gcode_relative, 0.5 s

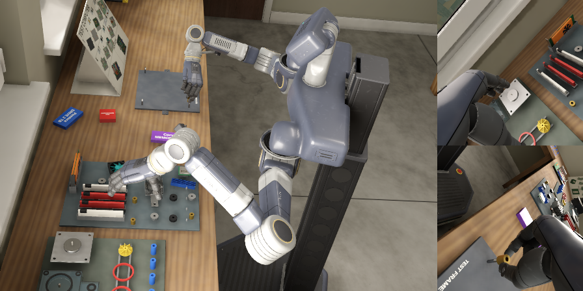R 449 -300 56, 21 15 -97, -49 87 3, 2, tips 15 35 124, 16 59 125, 6 45 62, -10 42 56, -22 42 51. L 431 397 247, 0 0 -100, -100 0 0, 96, tips 15 12 123, 21 -106 124, 4 -106 125, -13 -107 122, -28 -104 102. Base. Camera 137 1336 1293, 8 -75 -66, -97 -20 11

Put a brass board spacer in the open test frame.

T1 G91 G1 X-0.3 Y0.1 Z-12.5 A-0.1 B1.2 C0.1 S0.2
